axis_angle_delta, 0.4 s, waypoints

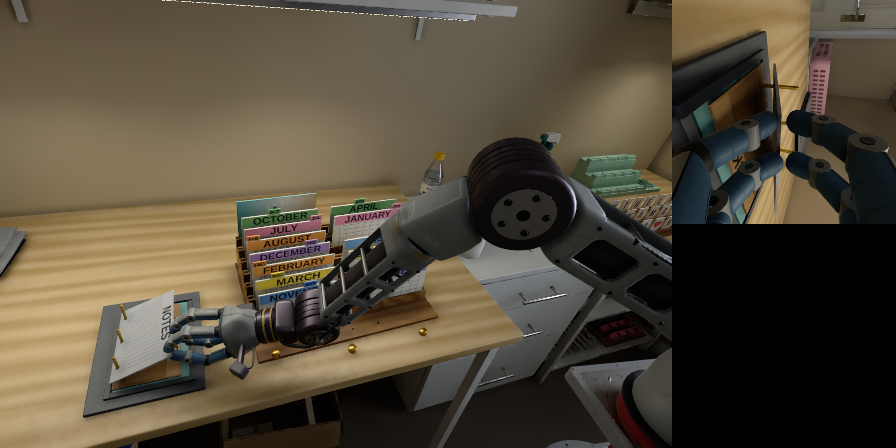R 1103 -242 872, 96 -8 -26, 27 3 96, 6, tips 18 -12 146, 18 10 146, -18 9 145, -18 -9 145. Base. Camera 950 209 1458, -19 -79 -58, -98 16 10

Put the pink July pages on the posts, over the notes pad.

position: -2.3 0.3 0.5; rotation: 0.67 0.48 0.56 0.4; gripper: 0.5; thumb: 0.0 0.1 0.0; index: 0.0 0.0 0.0; middle: 0.0 0.0 0.0; ring: 0.0 0.0 0.0
base: 0.0 0.0 0.0
